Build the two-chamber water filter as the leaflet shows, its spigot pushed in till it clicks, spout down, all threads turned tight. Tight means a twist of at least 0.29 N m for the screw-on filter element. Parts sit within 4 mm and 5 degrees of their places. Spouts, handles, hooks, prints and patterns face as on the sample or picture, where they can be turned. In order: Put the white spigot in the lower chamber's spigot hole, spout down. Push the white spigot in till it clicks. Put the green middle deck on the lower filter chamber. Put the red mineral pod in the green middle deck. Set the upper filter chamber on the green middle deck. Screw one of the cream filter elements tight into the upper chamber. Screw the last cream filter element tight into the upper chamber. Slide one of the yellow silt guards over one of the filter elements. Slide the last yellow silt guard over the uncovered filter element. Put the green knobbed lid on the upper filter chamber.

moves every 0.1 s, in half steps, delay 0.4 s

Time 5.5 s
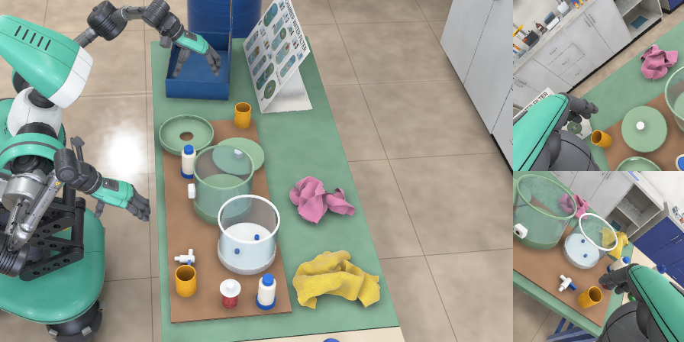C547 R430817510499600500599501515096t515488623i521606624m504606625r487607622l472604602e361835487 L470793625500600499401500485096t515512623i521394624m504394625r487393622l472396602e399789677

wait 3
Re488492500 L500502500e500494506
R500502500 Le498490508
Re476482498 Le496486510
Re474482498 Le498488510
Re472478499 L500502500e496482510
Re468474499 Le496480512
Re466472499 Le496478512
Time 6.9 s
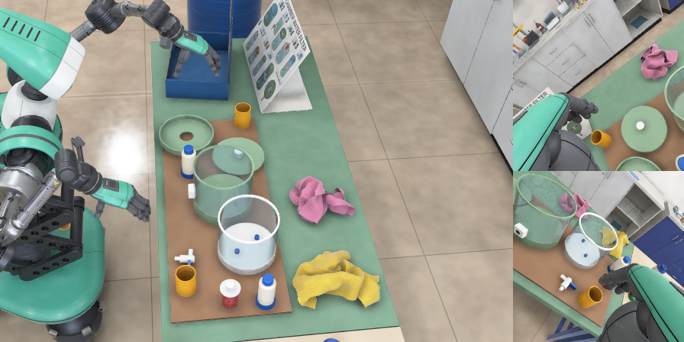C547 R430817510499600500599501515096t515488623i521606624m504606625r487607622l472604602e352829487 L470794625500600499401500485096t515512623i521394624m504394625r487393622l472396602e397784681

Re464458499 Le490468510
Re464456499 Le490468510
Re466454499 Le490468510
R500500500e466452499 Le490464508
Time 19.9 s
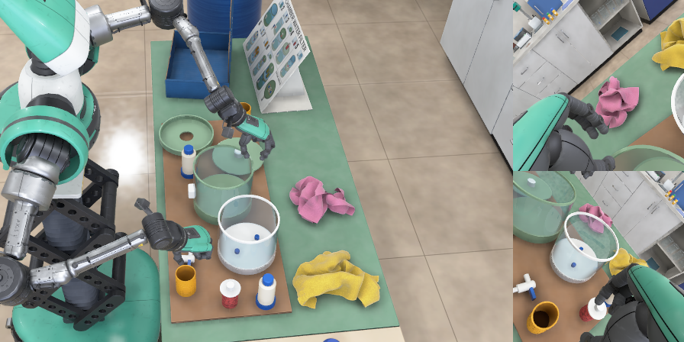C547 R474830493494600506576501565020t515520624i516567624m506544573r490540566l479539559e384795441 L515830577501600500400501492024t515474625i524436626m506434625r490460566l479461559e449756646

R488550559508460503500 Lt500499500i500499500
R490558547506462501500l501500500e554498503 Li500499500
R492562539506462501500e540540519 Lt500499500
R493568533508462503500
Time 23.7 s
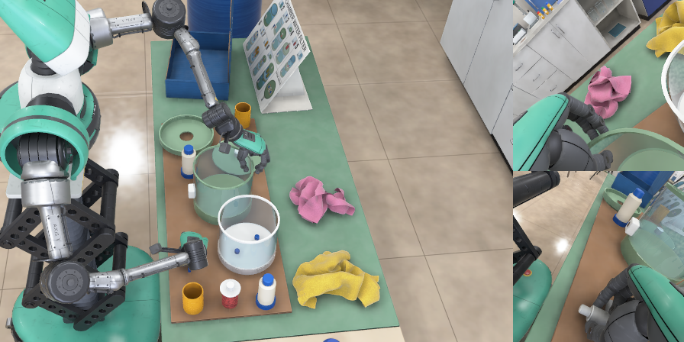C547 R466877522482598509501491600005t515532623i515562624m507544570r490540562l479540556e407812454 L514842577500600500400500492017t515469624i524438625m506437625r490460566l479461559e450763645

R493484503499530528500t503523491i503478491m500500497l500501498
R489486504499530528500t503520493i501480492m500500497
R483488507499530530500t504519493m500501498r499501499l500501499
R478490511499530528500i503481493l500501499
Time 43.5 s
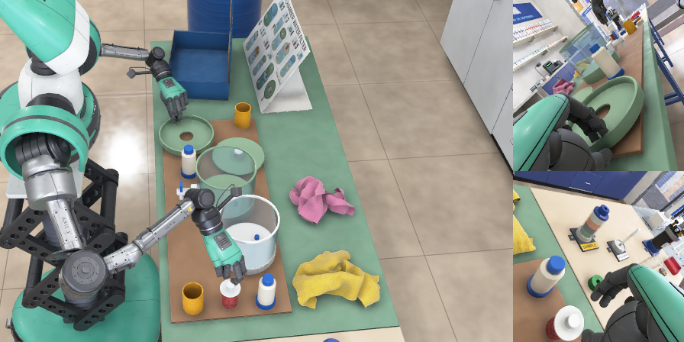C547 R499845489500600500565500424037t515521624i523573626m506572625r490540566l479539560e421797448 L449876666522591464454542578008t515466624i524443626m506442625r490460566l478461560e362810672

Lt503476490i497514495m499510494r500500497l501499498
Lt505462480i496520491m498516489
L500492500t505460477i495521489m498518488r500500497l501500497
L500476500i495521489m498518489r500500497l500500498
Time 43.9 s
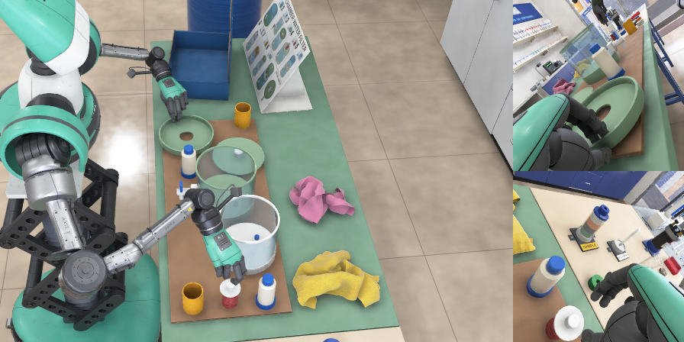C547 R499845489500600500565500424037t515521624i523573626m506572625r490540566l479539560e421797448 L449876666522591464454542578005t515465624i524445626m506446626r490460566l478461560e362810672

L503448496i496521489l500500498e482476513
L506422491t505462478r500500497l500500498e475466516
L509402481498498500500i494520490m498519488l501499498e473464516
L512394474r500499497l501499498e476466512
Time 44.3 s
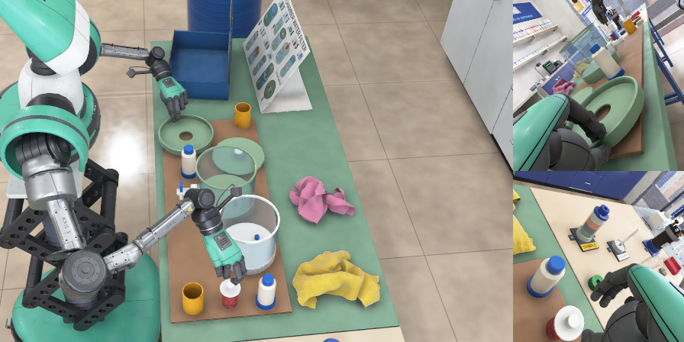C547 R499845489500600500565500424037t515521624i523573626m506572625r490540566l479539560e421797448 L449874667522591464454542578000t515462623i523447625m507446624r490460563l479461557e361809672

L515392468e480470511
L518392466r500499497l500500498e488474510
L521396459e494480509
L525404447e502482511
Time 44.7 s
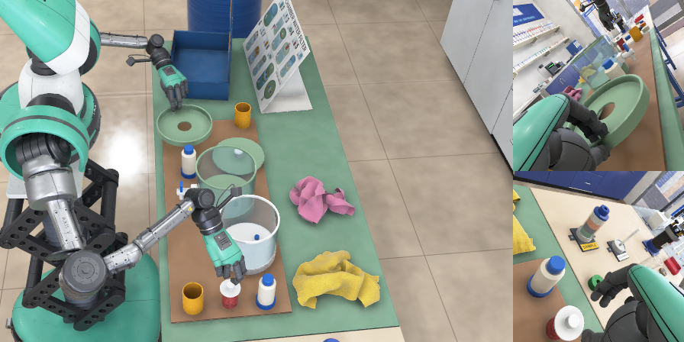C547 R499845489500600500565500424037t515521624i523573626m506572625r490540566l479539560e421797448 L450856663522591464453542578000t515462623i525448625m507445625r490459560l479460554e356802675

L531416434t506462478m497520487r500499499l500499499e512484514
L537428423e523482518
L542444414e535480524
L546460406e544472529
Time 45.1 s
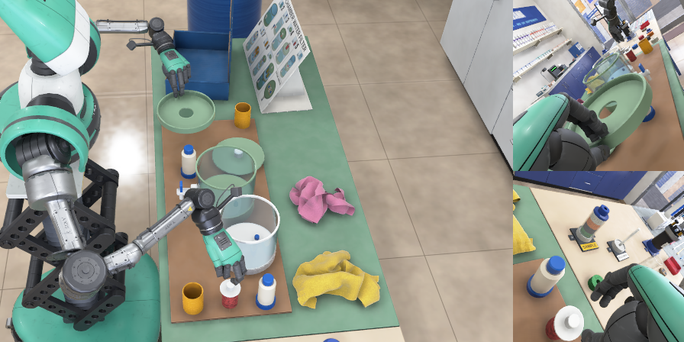C547 R499845489500600500565500424037t515521624i523573626m506572625r490540566l479539560e421797448 L454836654521591464453542578000t515462623i525448625m507445625r490459557l479460552e354797677

L547474400e558466532
L549482397498500498500e571448536
L541490411e572440532
L528498442e555446523
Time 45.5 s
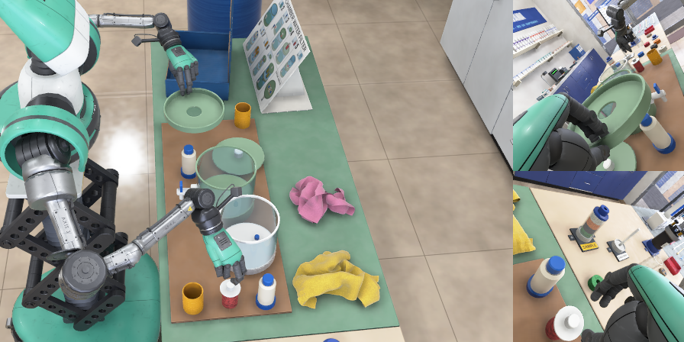C547 R499845489500600500565500424037t515521624i523573626m506572625r490540566l479539560e421797448 L462824637521591464453541578000t514462623i525448625m507445625r490458556l478458551e361792682

L519498460498500498500e544448515
R498498500 L515500472e537450512
L514498476t507462479m498521487r499499499e528482505
L515500472e521530495
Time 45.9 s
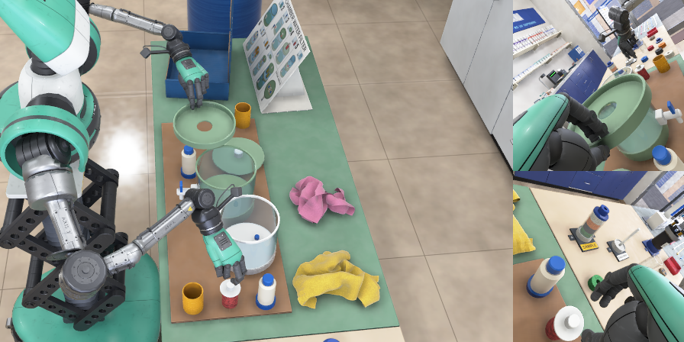C547 R499845489500600500565500424037t515521624i523573626m506572625r490540566l479539560e421797448 L470822620521591464454541578000t514462623i525448625m507445625r490458556l478458551e374781689

L518498464
L525500443
L538502419
L541514413
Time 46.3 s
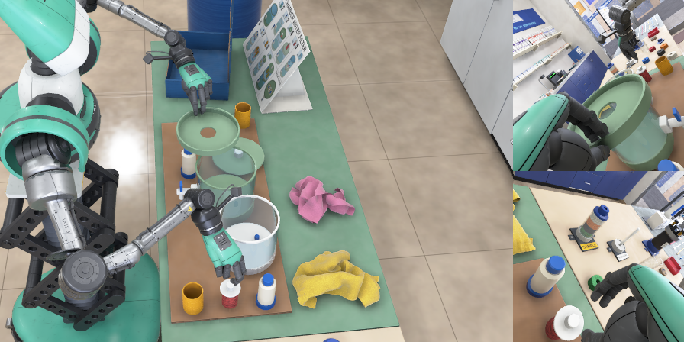C547 R499845489500600500565500424037t515521624i523573626m506572625r490540566l479539560e421797448 L473822614521591464454542578000t515462623i525448625m506446625r490457556l478458551e381777690

L534532427
L519542457
L507538485
L500522502
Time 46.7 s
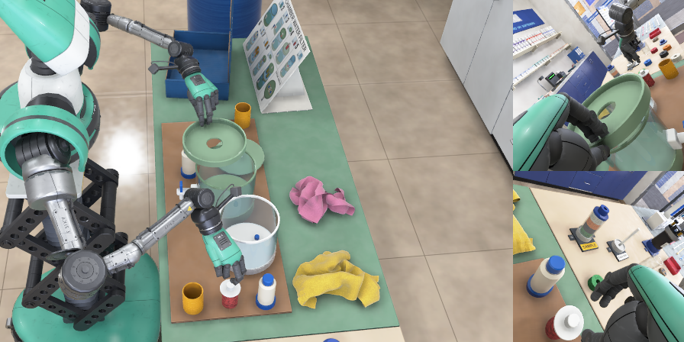C547 R499845489500600500565500424037t515521624i523573626m506572625r490540566l479539560e421797448 L479823600521591464454542578000t515462623i525448625m506445625r490457556l478458551e391794684

L497510504
hold
hold
Lt508462478m498521486
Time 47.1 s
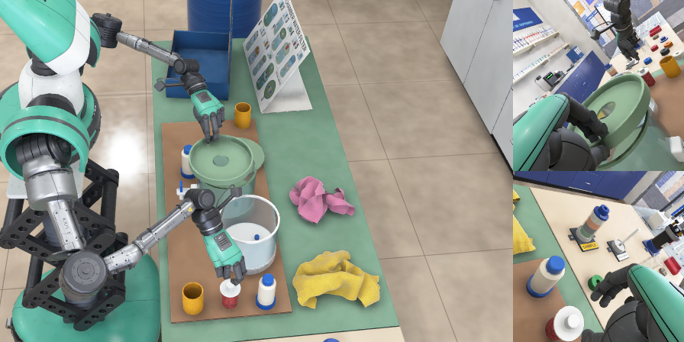C547 R499845489500600500565500424037t515521624i523573626m506572625r490540566l479539560e421797448 L482831595521591464454542578000t515462623i525448625m506445625r490457556l478458551e394801680

L500498500
hold
R500508500 L510504504498500500500
R502520502 L523510508
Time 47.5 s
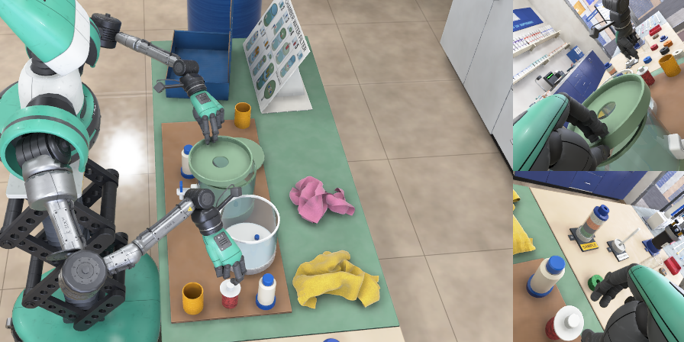C547 R499845489500600500565500424037t515521624i523573626m506572625r490540566l479539560e421797448 L482831595522591464453542578000t515462623i525448625m507445625r490457556l478458551e394801680

R504538503 L525516508496500499500
R503550505 L515518505
R504552503 L506520503
R502546502 L500518500
R500536500 L498512500
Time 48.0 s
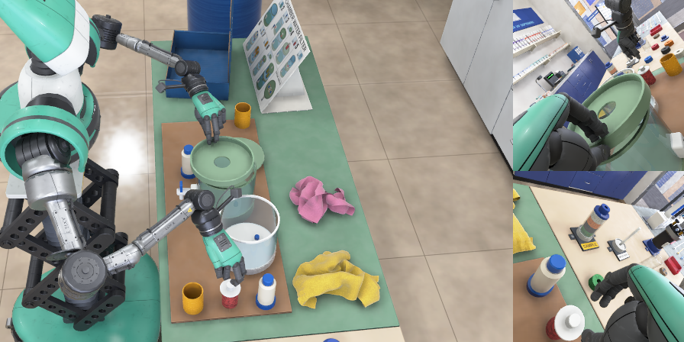C547 R499848489500600500565500424037t515521624i523573626m506572625r490540566l479539560e421798449 L485832596522590463453543578000t515462623i525448625m507446625r490457556l478458551e396803679

R498528500
R500516500
hold
R500500500
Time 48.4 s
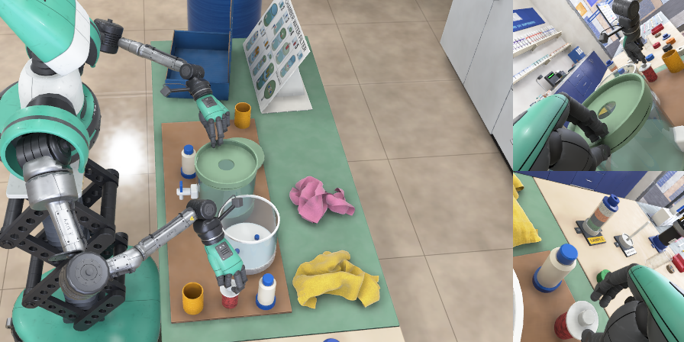C547 R500858490500600500565500424037t515521624i523573626m506572625r490540566l479539560e420802451 L486836596522590462453543577000t515462623i525448625m507446625r490457556l478458551e395805678

hold
hold
Rt500505500i500494500m500496500 Lt505475489i496512495m498514492
Rt500510500i500489500m500490500 L500500500t501496499i499502499m500503499
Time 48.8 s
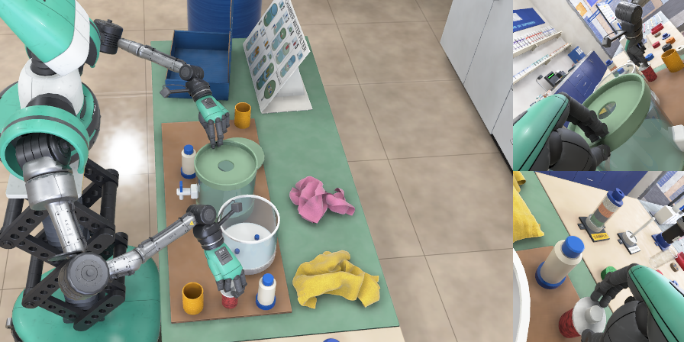C547 R500860490500600500565500424037t515521624i523573626m506572625r490540566l479539560e420803451 L486836596522590462454543577000t515462623i525448625m507446625r490457556l478458551e395805678

Rt500504499i500497499m500498499 L500498500500500500500t500501500i500499500m500499500
Rt502518495i499491497m500491497r500501498l500501498 Lt500501500i500499500m500499500
Rt500503500i500496500m500496500r500501500l500501500 L500496500t500501499i500499499m499499499
Ri500498501m500497501 L500494500t500502499i500498499m500498499
Rt500505498i500498499m500499499l501500500 L500484500t500507500i501490500m500493499r500501502l500501502
R500498500t503523491i499491496m500492496r500500497l501500498 L500472500502502500500t500514501i500484500m499487500r500501504l501503503
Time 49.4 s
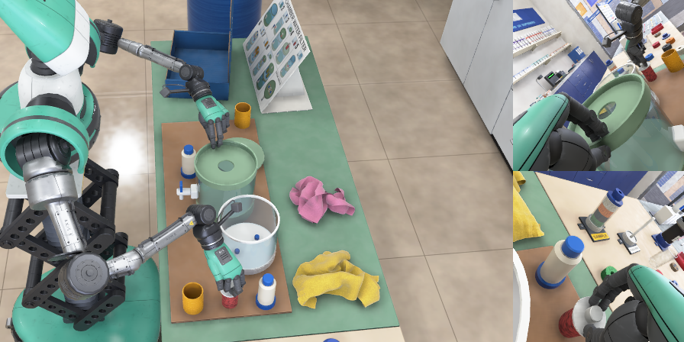C547 R500860490500600500565500424023t515528624i523566625m506567625r490540566l478539560e420803451 L486836596522590463453543577004t515464624i525446626m508444626r490457556l478458551e395805678

R500484500500498500500t505536482i498484493m499485492 L496458501512508504500t500515501i500483500m499485500r501503505l501502505
R500464502500492500500i497483493m499484492r500500497l501500497 L485452506521514509500t500509501i499490500r500501506l500501503
R501442506500482500500t504534482i496480492m499481491r500500497 L459464518527516510500i499496500m500495500l500500502
R500426512500472500500t504533483l500500498e500458476 L432490529529516511500r500499503l500500502
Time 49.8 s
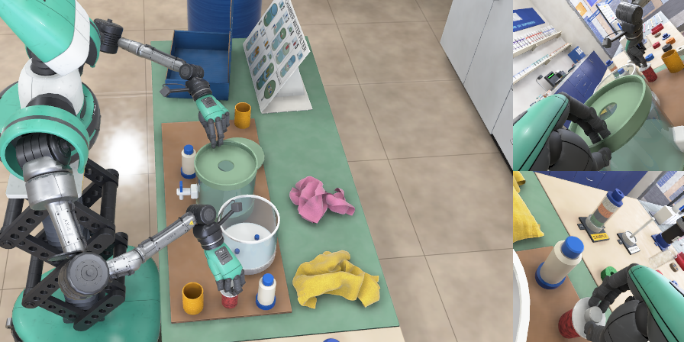C547 R500860490500600500565500424016t515532623i523563625m506563624r490541566l479539559e420803451 L486834596522590463454543577015t515469623i525440625m507439625r490458557l478459552e396804678

R498408524500468500500m500482492r500500497l500500498e504456478 L426518532528518513500r500500502l501501502
R496396536500470500500t504532483m501483492l500500498e509464485 L433540527528520513500r500500502l501500502
R499390542500474500500t504530485i499481493m501484493r500501497l500501498e517474497 L450558520526518512500
R501392545502474502500t503528487i499483494m500485493l500501498 L461568514524516512500r500500501l500500501
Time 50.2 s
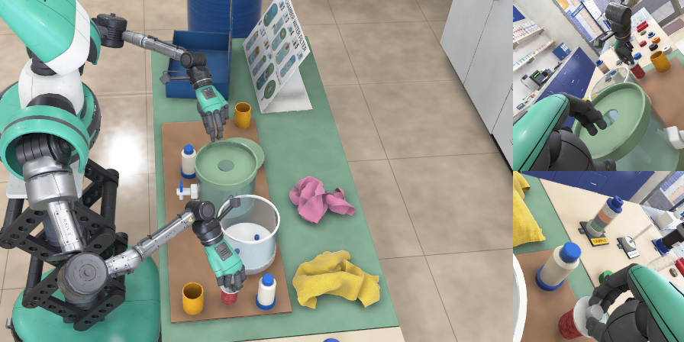C547 R500853491500600500571500430012t516536622i522563625m505562624r490541562l479539556e420798448 L480827599514596475459529586039t515480625i524427625m507426625r490459563l478461556e397797682

R499396553502470502500t502527488i498484494m499486493r500501498l500501498 L476558508519512509500l500500501
R496402564502464502500t502525489i497485495m499487494r500501498 L485540504512508504500
R493412578500462500500t502523491i498486496m500488495l500501499 L493518503506504501500
R493426590500462500500t502522491i498487495r499501499l500501499
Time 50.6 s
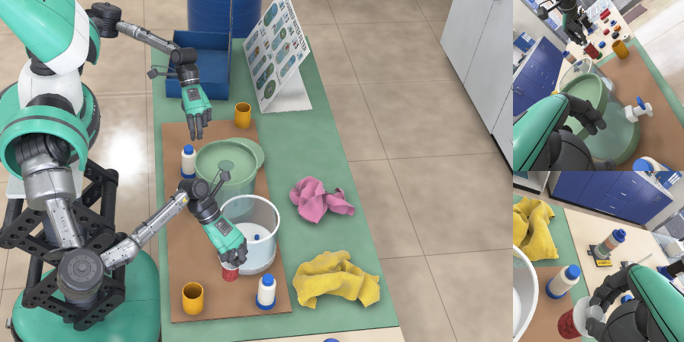C547 R499832498501600500584499446012t516535623i524563625m506562624r490541559l479540553e423792446 L468836605504600492468508594039t515481625i524427625m507426625r490459566l479461559e396794683

R493446602500462500500t502521491i498487495m500489495r499501499
R494460609502464500500t501520493i498489496m500490496 L500500500
R495476615502466500500e563510563
R495486617502466500500t502522491i498488495m500489495
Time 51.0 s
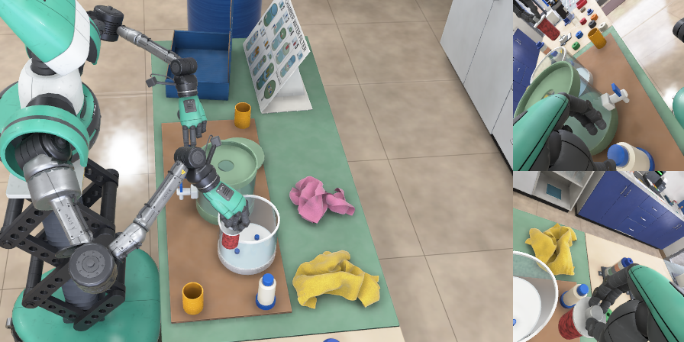C547 R498813511500600500595500468013t516535623i524562625m505562624r490542556l478541551e431792452 L465843606500600500473500596039t515480625i524427625m507426625r490459566l479461559e396796682

R493492616500466500500i498488496
R491494616500468500500t502521491m500490495
R491496616502472500500t502523491i498487496m500489495
R493498618502476500500t502523490m500488495
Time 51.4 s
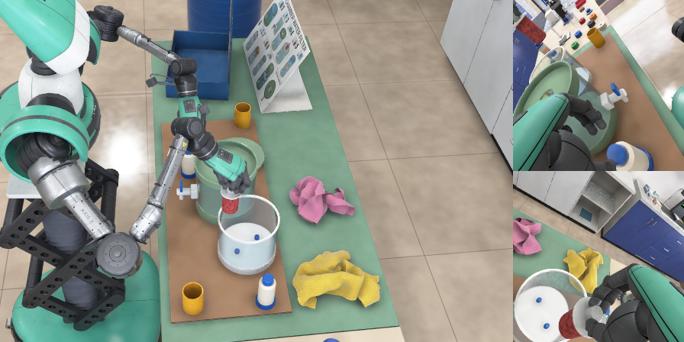C547 R497806533500600500600500493013t515534623i523562625m505562624r490543556l478542551e444795465 L465843606500600500473500596039t515480625i524427625m507426625r490459566l479461559e396796683

R493502616502474500500i498486495
R492506610500470500500i498487495
R495514582500468500500t502522491m500489495
R498522552502468498500
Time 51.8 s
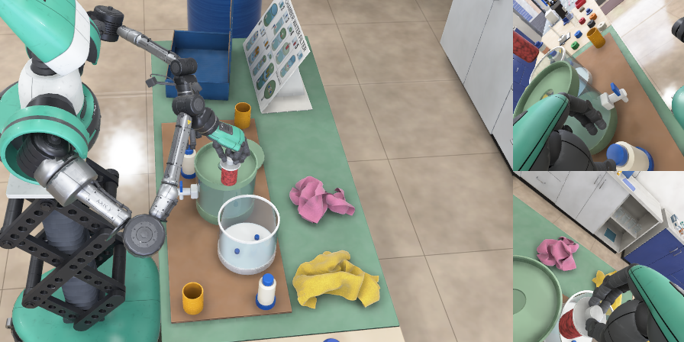C547 R495805556500600500599500514013t515534623i523562625m505562624r490543556l478542551e454796481 L465843606500600500473500596039t515480625i524427625m507426625r490459566l479461559e396796683

R498532522502476498500e493508491
R499534504502486500500
R501522496502494500500
hold
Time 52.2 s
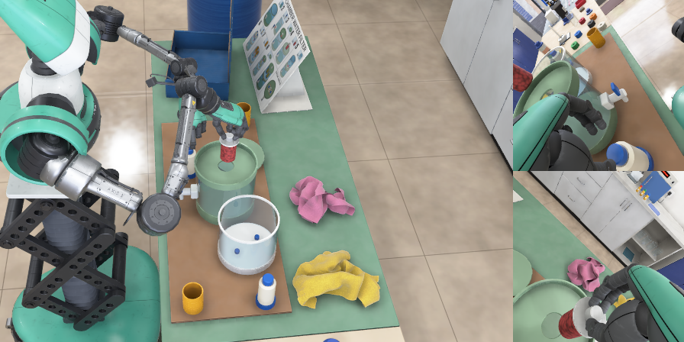C547 R494807576500600499594501535013t515534623i523562625m505562624r490543556l478542551e457797492 L465843606500600500473500596039t515480625i524427625m507426625r490459566l479461559e396796683

hold
hold
R491510494501500496500
R486524490503500492500
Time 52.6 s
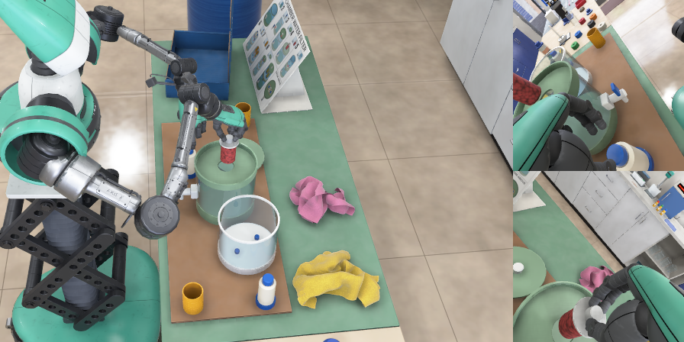C547 R494812578500600500590500543013t515534623i523562625m505562624r490543556l478542551e456798490 L465843606500600500473500596039t515480625i524427625m507426625r490459566l479461559e396796683

R486540490
R493548493501500496500
R498552498
R500554500
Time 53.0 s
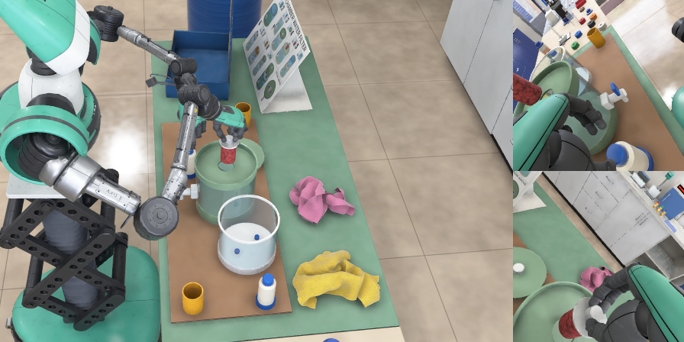C547 R493814578501600501590498544013t515534623i523562625m505562624r490543556l478542551e454800487 L465843606500600500473500596039t515480625i524427625m507426625r490459566l479461559e396796683

R500552500
R498546498t501521491
R498534498
R500522500
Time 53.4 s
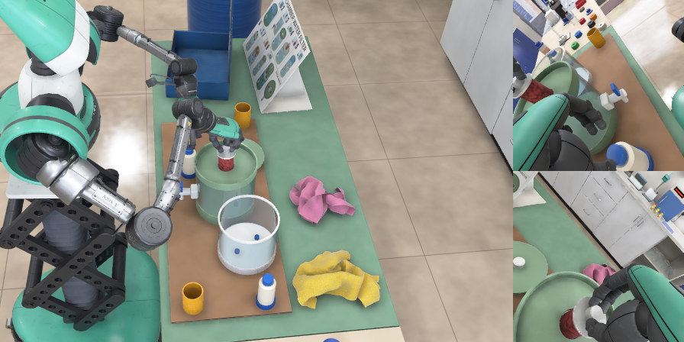C547 R492823576504600502590496543013t515534623i523562625m505562624r490543556l478542551e450804485 L465843606500600500473500596039t515480625i524427625m507426625r490459566l479461559e396796683

R500516500
R500514500t502523491
R498510500
hold
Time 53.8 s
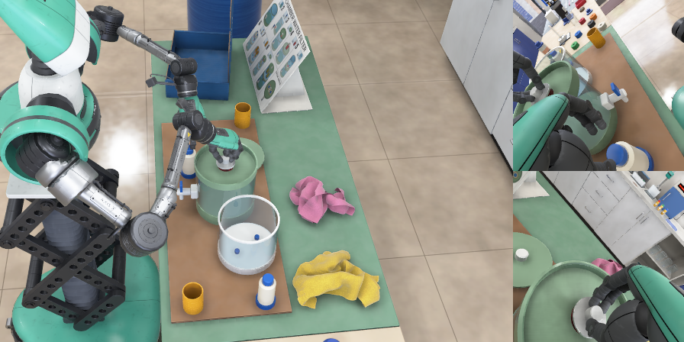C547 R492832576504600502590496543013t515534623i523562625m505562624r490543556l478542551e448807484 L465843606500600500473500596039t515480625i524427625m507426625r490459566l479461559e396796683

hold
hold
R500502500t502518493i499490497m500491496
R500500500t501506498i500497499m500497499
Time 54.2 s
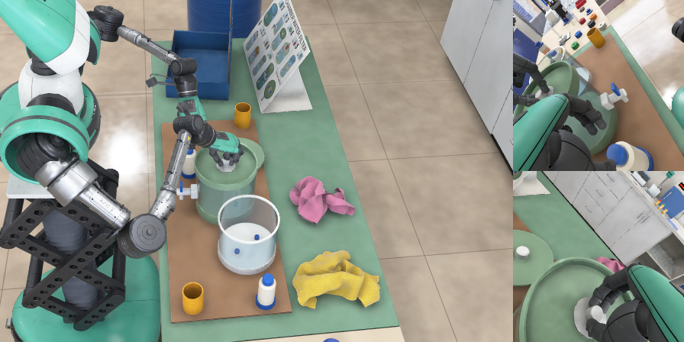C547 R492834576504600502590496543013t515534623i523562625m505562624r490543556l478542551e447807483 L465843606501600500473500596039t515480625i524427625m507426625r490459566l479461559e396796683

Rt500499500i500501500m500501500
R500498498t500499500i499501500m500501500
Rt500499500i499502500m500502500
R500494500t500498500i500502500m500502500
R500482500t500493500i500506500m500506500r500499501l500499501
R500468498502496498500t500489501i500510500m500509500r500497503
R499458480505488493500i500507500m501507500r500498506l501498505e498480465
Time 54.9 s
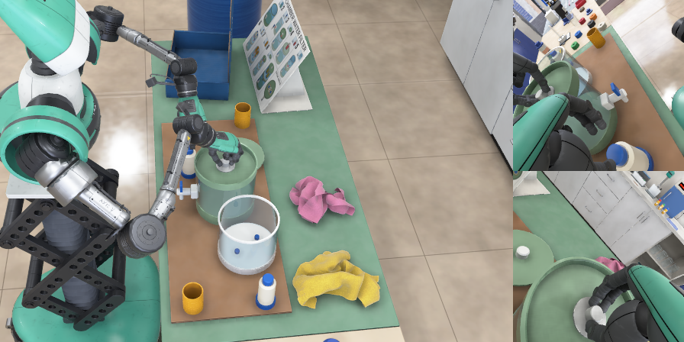C547 R492834576504600502590496543017t515532623i523564625m505564625r490543556l478542551e447807483 L465843606500600500473500596039t515480625i524427625m507426625r490459566l479461559e396796683

R500460453508478489500r500499504l501499503
R501474419508476489500i501500500r500500503l501499506
R502494391508478491500t500499500i501500500r500500502
R502506379506482491500r500500502l500499504
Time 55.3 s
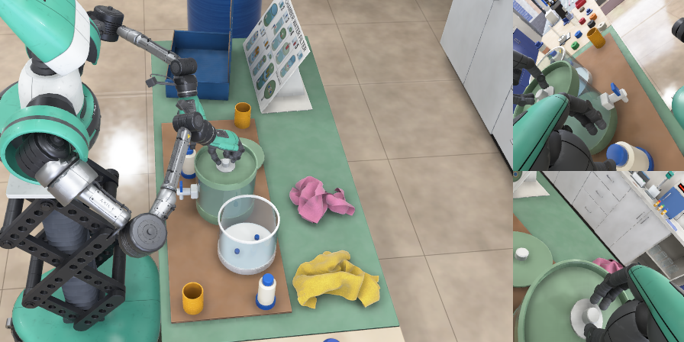C547 R492830576505600503589495545033t515524624i523572625m505572625r490540558l478541552e448805481 L465843606500600500473500596039t515480625i524427625m507426625r490459566l479461559e396796683

R502512377506484491500r500500502l500500502
R502514379506482491500r500500502
R502514379506480491500r500500502
R503514383508480491500r500500502
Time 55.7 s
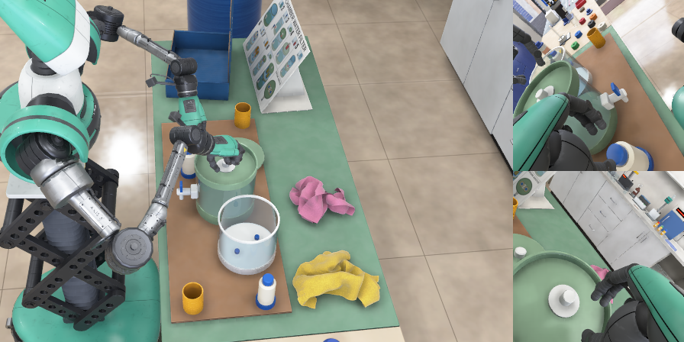C547 R492826559511599509581485558038t515521624i524573625m506573625r490540563l479539558e436798459 L465843606500600500473500596039t515480625i524427625m507426625r490459566l479461559e396796683

R503512393507482493500
R503508417505486495500
R503504446503490494500
R502504474
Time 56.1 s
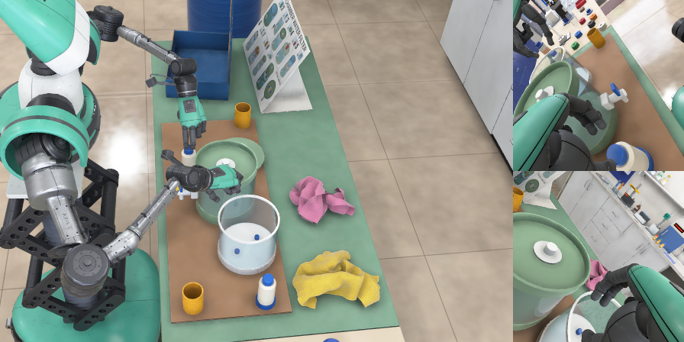C547 R493829535516598515571478567038t515520624i524573625m506574625r490540565l478539560e417782440 L465843606500600500473500596039t515480625i524427625m507426625r490459566l479461559e396796683

hold
hold
hold
hold
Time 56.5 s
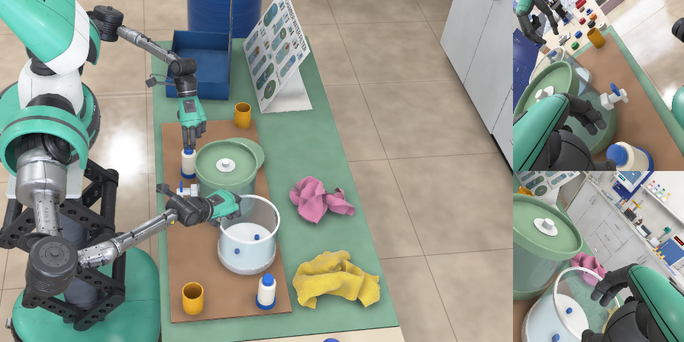C547 R494831521519596521564472572038t515520624i524573625m506574625r490540566l478539560e410772437 L465843606500600500473500596039t515480625i524427625m507426625r490459566l479461559e396796683

Rt500498501i500502501m500501501
Rt500492501i499510502m500506501r500499505l501499501
Rt500481501i498519502m499516502r499501524l502497513
Rt500474499i498526499m498525501r498527550l499509538
Rt501476498i498519498m498525500r497559548l493541546
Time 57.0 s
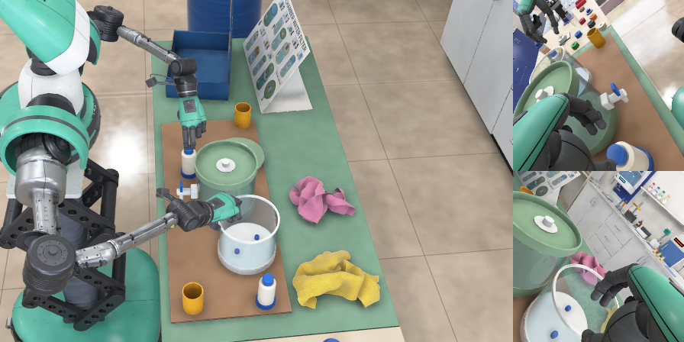C547 R494831520518596521564472572039t515520624i524574625m506574625r490540566l478539560e410772437 L465843606500600500473500596039t515480625i524427625m507426625r490459566l479461559e396796683

Ri499512497m499517498r499559528l491562528
Rr500534506l495553504
Rr500515498
Rr500509498l500510495
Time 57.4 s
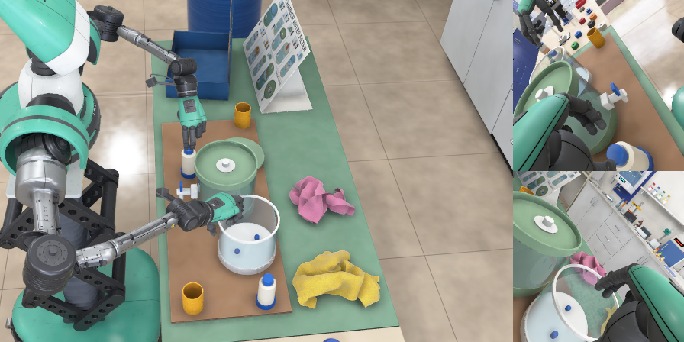C547 R494831520518596520564472572091t515494625i522601626m505599627r488565617l477549599e410772437 L465843606500600500473500596039t515480625i524427625m507426625r490459566l479461559e396796683

R498506500t500510501i500494501m500494500r500498499l500491504
R498520502t500515501i500488501m500488500r500489500l500494503
R495540503t499515500i500487500m500487500r500488500
R495558505t499512500i500489500m500488500r500489500l501495502
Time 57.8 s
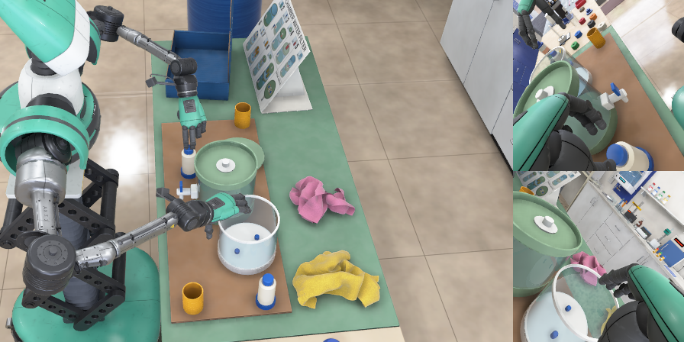C547 R494831520518596521564472572096t515488623i521606624m504607625r488604622l472602603e410772437 L465843606500600500473500596039t515480625i524427625m507426625r490459566l479461559e396796683

R495566503t500513500i500488500m500488500r500488500l501490503
R496568501t500514500i500487500m500488500r500488500l500485502
R498564500t500511500i500488500m500488500r500488500l500486501
R498564500t500503500i500495500m500490500r500495500l500495500
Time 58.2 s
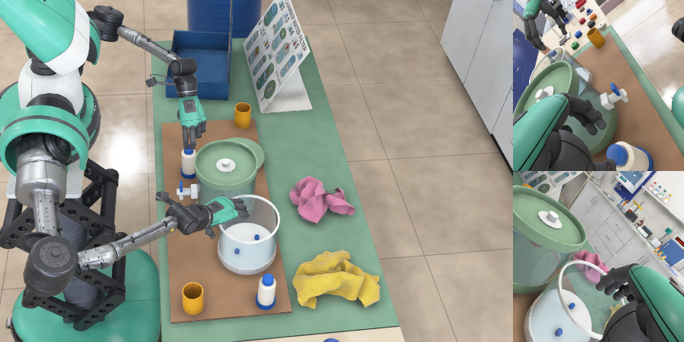C547 R493838521518596521564472572071t515505624i521590625m504592625r488591622l472595607e411775437 L465843606501600500473500596039t515480625i524427625m507426625r490459566l479461559e396796683

R500556498t500502500i500495500m500495500r500495500l500497500
R500544498i500498500m499500500
R500526500t501515497i499491498m500497499
Rt501500500i500499500m499500500
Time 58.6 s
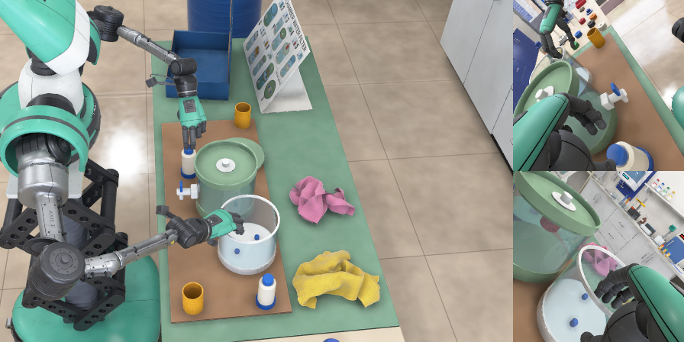C547 R493851521518596521564472571043t515518624i521576625m504577625r488577622l472578610e412781439 L465843606501600500473500596039t515480625i524427625m507426625r490459566l479461559e396796683

Rt501511498i500494499m500495499
Rt499494502i500504501m500500501
Rt499495501
R500500498i500504501
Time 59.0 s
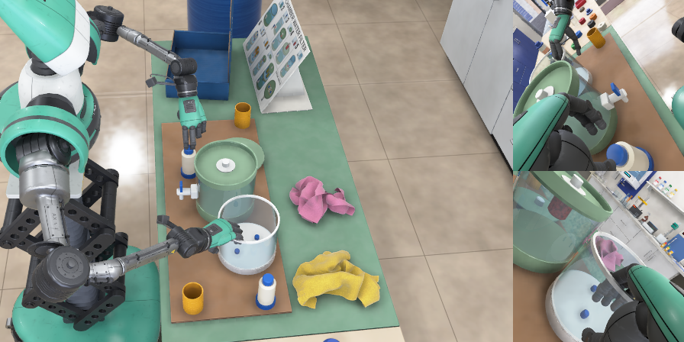C547 R493858521518596521564472571031t516526623i521570624m504574625r488575622l472577609e413785440 L465843606500600500473500596039t515480625i524427625m507426625r490459566l479461559e396796683

R502498498
R507498497
hold
hold
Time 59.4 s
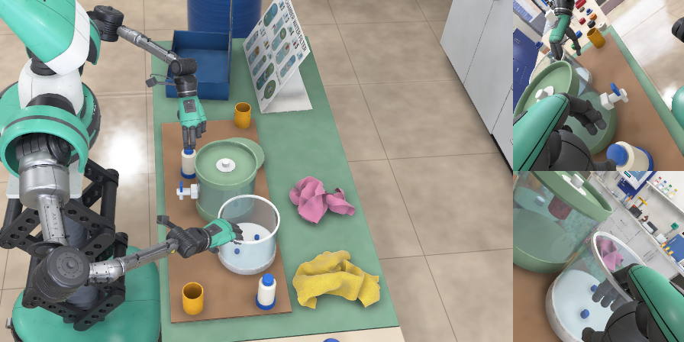C547 R493858521519596521564472571038t515521624i521574625m504574626r488575622l472577609e413785440 L465843606500600500473500596039t515480625i524427625m507426625r490459566l479461559e396796683

hold
Rt500503500i500496500m500497500r500497500l500498500
Rt500505500i500494500m500494500r500495500l500496500
Rt500505500i500494500r500495500l500496500
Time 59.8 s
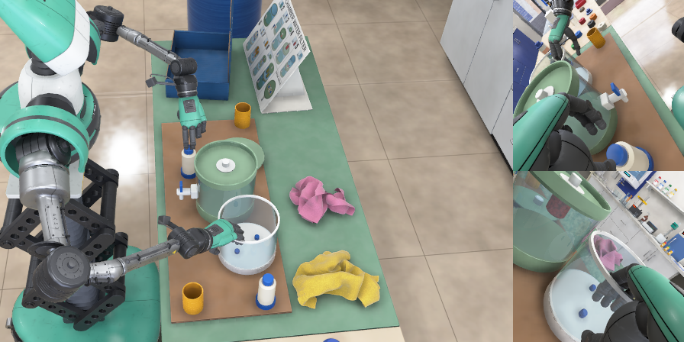C547 R494858521519596521564472571039t515520624i521574626m504574626r488575622l472577609e413785440 L465843606500600500473500596039t515480625i524427625m507426625r490459566l479461559e396796683

Rt500505500i500494500m500494500r500495500l500496500
Rt500504500i500494500m500494500r500495500l500495500
Rt500504500i500494500m500494500r500495500l500501500
Rt500504500i500494500m500494500r500495500
Rt500504500i500494500m500494500r500495500
Rt500504500i500493500m500494500r500495500
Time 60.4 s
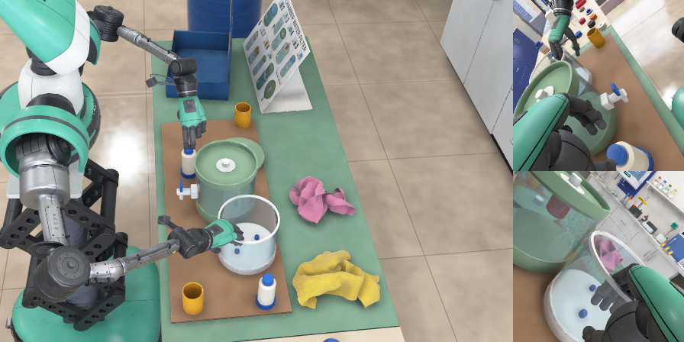C547 R494858521519596521564472571025t515526624i521566626m504567626r488568622l472572609e413785440 L465843606500600500473500596039t515480625i524427625m507426625r490459566l479461559e396796683

Rt500505500i500498500m500494500r500495500
Rt500505500i500500499m500494499r500495500
Rt500505500m500494499r500494500
Rt500505500r500494500
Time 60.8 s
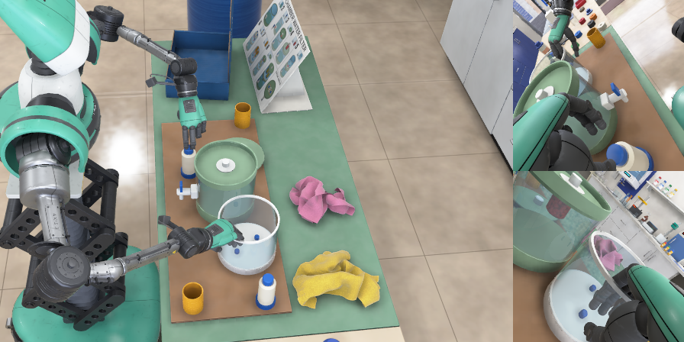C547 R494858521519596521564472571013t515531624i521559626m504559626r488562622l472573609e413785440 L465843606500600500473500596039t515480625i524427625m507426625r490459566l479461559e396796683

Rt500505500m500498500r500495500
R500496500t501507497i500497499m500499499r500496500
R500482500t502521491i499490496m500495497r500496498l500499500
R500462500t504532483i499483493m501491495r501494497
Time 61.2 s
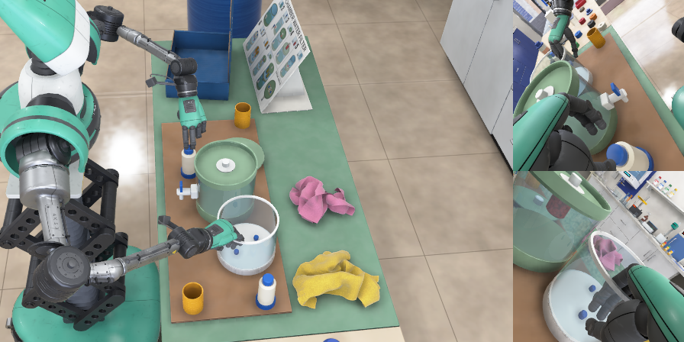C547 R493858521519596521564472571003t515536625i521557625m504552625r488555622l472573609e413785440 L465843606500600500473500596039t515480625i524427625m507426625r490459566l479461559e396796683

R497432491t505536479i499481491m501489493r501492496l500498500
R490408484500498498500t505537478l500498500
R482392473m501489494l500498500
R477388468t504536479i500481491l500498500
